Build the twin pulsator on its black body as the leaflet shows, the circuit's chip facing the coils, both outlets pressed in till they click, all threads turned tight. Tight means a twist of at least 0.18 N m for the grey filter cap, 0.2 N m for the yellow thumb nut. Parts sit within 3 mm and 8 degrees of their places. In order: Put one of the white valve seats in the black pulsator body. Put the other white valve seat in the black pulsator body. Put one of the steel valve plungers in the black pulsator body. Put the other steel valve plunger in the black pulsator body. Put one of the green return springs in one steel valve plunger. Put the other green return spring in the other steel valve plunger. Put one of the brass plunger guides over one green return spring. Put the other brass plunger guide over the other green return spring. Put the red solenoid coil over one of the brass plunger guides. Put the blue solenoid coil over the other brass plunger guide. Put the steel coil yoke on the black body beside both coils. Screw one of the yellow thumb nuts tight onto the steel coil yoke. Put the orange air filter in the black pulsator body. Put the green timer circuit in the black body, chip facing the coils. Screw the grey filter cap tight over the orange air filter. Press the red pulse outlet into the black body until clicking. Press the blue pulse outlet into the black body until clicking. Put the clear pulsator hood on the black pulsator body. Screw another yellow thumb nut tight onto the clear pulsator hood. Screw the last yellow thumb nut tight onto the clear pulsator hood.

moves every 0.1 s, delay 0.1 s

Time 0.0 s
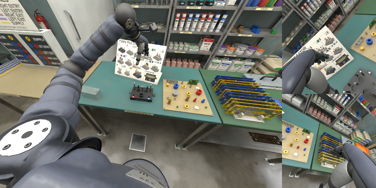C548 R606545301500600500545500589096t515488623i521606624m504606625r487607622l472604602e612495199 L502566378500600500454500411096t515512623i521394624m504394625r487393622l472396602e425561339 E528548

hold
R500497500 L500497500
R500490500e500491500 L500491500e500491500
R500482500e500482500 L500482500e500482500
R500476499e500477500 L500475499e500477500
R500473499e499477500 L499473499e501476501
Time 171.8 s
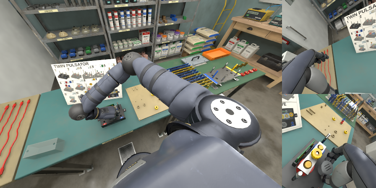C551 R454640318498600504591500542032t515523624i524570626m506570625r490543556l478542550e492558338 L367567291500600500563500423096t515512623i521394624m504394625r487393622l472396602e373561204 E461551

hold
hold
R503501499508500502500t500511498i499494499m500495499
R506501498516501504500t500504500i500498500m500498500
R508501498520501505500t500499500i500501500m500501500
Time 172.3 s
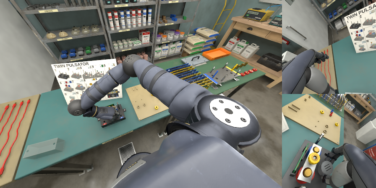C551 R454640318497599512597500524033t515521625i524569626m506569625r490543556l478542550e492559337 L367567291500600500563500423096t515512623i521394624m504394625r487393622l472396602e373561204 E461551

R509501499520501505500t501500500i500504500m500504500
R508501506513501503500t500500499i500505500m500505500
R507500514t500501499i500506500m500506500
R509500517t501501499i500507500m500507500r500498504l500498504
R513501514t502504500l500499503
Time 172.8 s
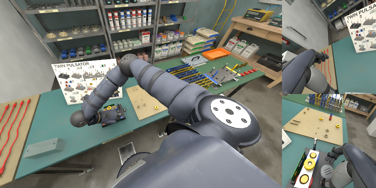C551 R457640322491594533597501523049t514510624i524575626m506574625r490543556l478542550e492558337 L367567291500600500563500423096t515512623i521394624m504394625r487393622l472396602e373561205 E461551

R517500508t501507500r500498507l501498506
R518499502500499499500t499509500r500499504l500499503
R518500496t497510499r500500504
R516500490t494509499r500500502l500500502
R511500485t492505499r500500502
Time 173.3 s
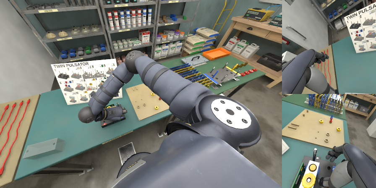C551 R464640324492594534597500522046t521517624i524579626m506578625r490541563l478539556e496557340 L367567291500600500563500423096t515512623i521394624m504394625r487393622l472396602e373561204 E461551

R505501482t491500500r500500502
R499501482t492497500i500499500l501500502
R494501484t494494501r500499501
R489500488t497493501
R485500492t499492501
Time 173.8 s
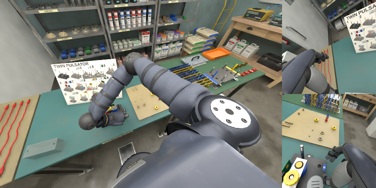C551 R465641316492594533597500523043t511520624i524578626m506578625r490540566l479539559e492559337 L367567291500600500563500423096t515512623i521394624m504394625r487393622l472396602e373561204 E461551

R484500498t502493500
R484500503t503493500
R486500509t505495500
R490500514t506497501
R496500516t506499501
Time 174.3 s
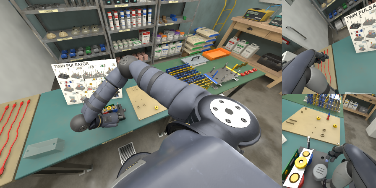C551 R457641317492594533597500523052t511511624i524578626m506578625r490540566l479539559e489559335 L367567291500600500563500423096t515512623i521394624m504394625r487393622l472396602e373561204 E461551

R502500517t505502501
R507501515t504504500
R511501511t502505500
R515500507t500506500
R518500502t499507499
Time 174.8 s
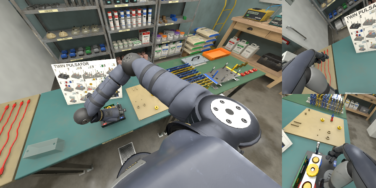C551 R459641324492594533597500523054t519509625i524578626m506578625r490540566l479539559e494558339 L367567291500600500563500423096t515512623i521394624m504394625r487393622l472396602e373561204 E461551

R518500496t497509499
R515500489t494508499
R511500484t492505500
R505501482t490501500
R498501482t491497500
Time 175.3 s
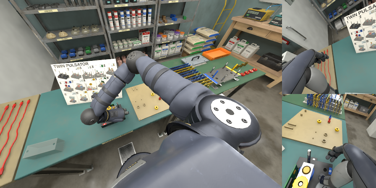C551 R466641321492594534597500523042t519521624i524578626m506578625r490540566l479539559e495558340 L367567291500600500563500423096t515512623i521394624m504394625r487393622l472396602e372561204 E461551

R493501483t493494500
R488501486t495492501
R485501491t498491501
R484500497t501491501
R484500503t503493500
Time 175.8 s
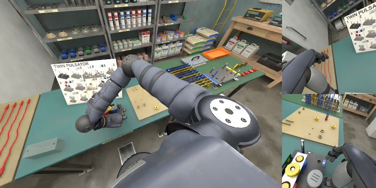C551 R462641314492594533597500523046t509517624i524578626m506578625r490540566l479539559e490560336 L367567291500600500563500423096t515512623i521394624m504394625r487393622l472396602e373561204 E461551

R486500509t504495500
R490500512t505498500
R495500509t505500500
Rt504502500
Rt504503500
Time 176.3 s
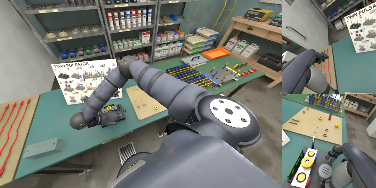C551 R456641318492594533597500523053t514510624i524578626m506578625r490540566l479539559e489560335 L367567291500600500563500423096t515512623i521394624m504394625r487393622l472396602e373561204 E461551

Rt503504500
R501500501
R501500507t501505501
R503499512t501506501
R507499514t501507500
R512500513t501508500
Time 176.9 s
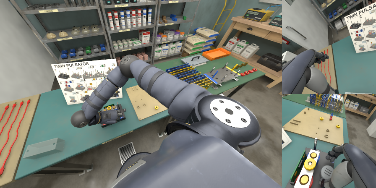C551 R457641321492594533597500523053t516510625i524578626m506578625r490540566l479539559e491559337 L367567291500600500563500423096t515512623i521394624m504394625r487393622l472396602e373561204 E461551

R516501508t500509499
R518500502t498510499
R518500496t496509499
R515500491t494507499e504497503
R511501487t492502500
